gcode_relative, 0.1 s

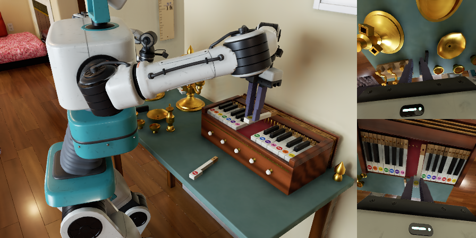R 505 -106 183, -9 -1 -100, 31 -95 -1, 20. L 238 425 70, -19 3 -98, 20 -98 -7, 24. Base. Camera 27 -876 658, 25 84 -48, 96 -29 -2

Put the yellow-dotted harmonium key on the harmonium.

T1 G91 G1 X1.1 Y-0.5 Z-3.1 A0.0 B0.0 C0.0 S0.0
